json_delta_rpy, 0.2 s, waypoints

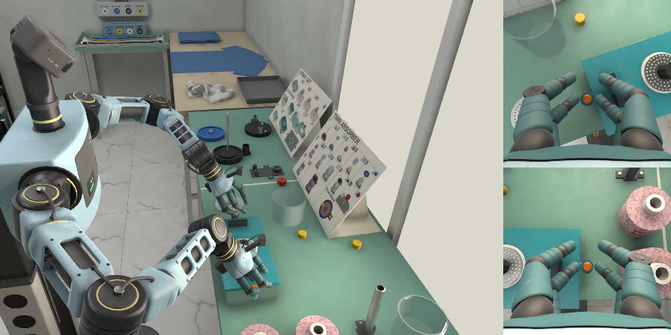R 516 -226 109, 57 0 -82, 0 -100 0, 29, tips 18 -23 131, 19 23 131, -19 19 131, -19 -20 131. L 518 76 109, 54 -20 -82, -35 -94 0, 30, tips 18 23 131, 19 -23 131, -19 -20 131, -19 19 131. Base. Camera 335 -891 885, 19 82 -54, 98 -20 3

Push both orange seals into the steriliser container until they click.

{"right": {"position": {"x": 0.8, "y": 0.9, "z": 7.0}, "rotation": {"roll": 0.1, "pitch": -0.2, "yaw": 0.1}, "grip": 0.27, "thumb": {"thumb_x": 0.0, "thumb_y": -0.2, "thumb_z": 0.0}, "index": {"index_x": 0.0, "index_y": 0.5, "index_z": 0.2}, "middle": {"middle_x": 0.0, "middle_y": 0.2, "middle_z": 0.3}, "ring": {"ring_x": 0.0, "ring_y": 0.4, "ring_z": -0.5}}, "left": {"position": {"x": 0.6, "y": 0.9, "z": 5.8}, "rotation": {"roll": -0.1, "pitch": 0.0, "yaw": -0.1}, "grip": 0.26, "thumb": {"thumb_x": 0.0, "thumb_y": 0.5, "thumb_z": -0.7}, "index": {"index_x": 0.0, "index_y": 0.2, "index_z": -0.1}, "middle": {"middle_x": 0.0, "middle_y": -0.4, "middle_z": 0.1}, "ring": {"ring_x": 0.0, "ring_y": 0.4, "ring_z": 0.1}}, "base": {"forward": -0.3, "left": -0.6, "turn_left": 0.0}}
